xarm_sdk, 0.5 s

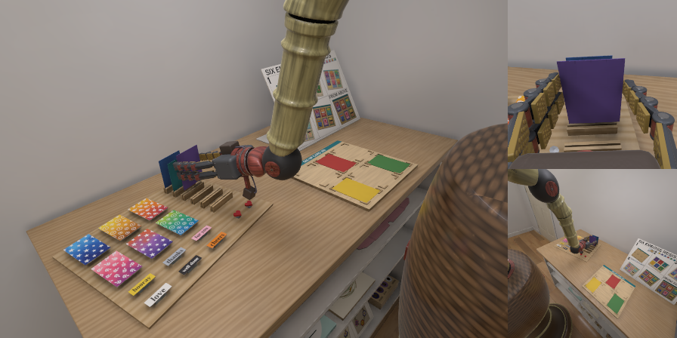R 744 26 104, 95 15 -28, 16 -99 0, 76. Base. Camera 119 435 489, 61 -62 -49, -73 -68 -5
arm.set_servo_cartesian([743.9, 25.6, 104.1, -179.6, -74.0, 8.5])
arm.set_gripper_position(488)
base.move(0.0, 0.0, 0.0)

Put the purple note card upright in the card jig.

arm.set_servo_cartesian([701.6, -40.8, 125.1, -187.5, -56.5, 8.6])
arm.set_gripper_position(475)
